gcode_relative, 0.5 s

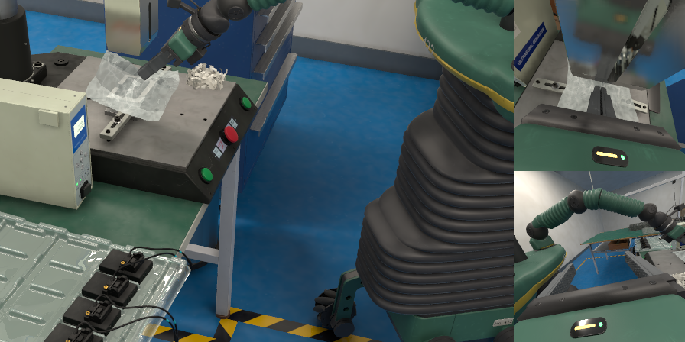R 341 -247 1024, 17 98 -7, 99 -17 0, 110. L 774 -121 903, 62 -33 -71, -47 -89 0, 2. Camera 932 1365 1689, -22 -79 -57, -97 22 6

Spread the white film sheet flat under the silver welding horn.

T1 G91 G1 X-0.4 Y0.2 Z0.1
T2 G91 G1 X10.9 Y-8.3 Z-21.2 A-0.1 B0.0 C0.1 S0.0
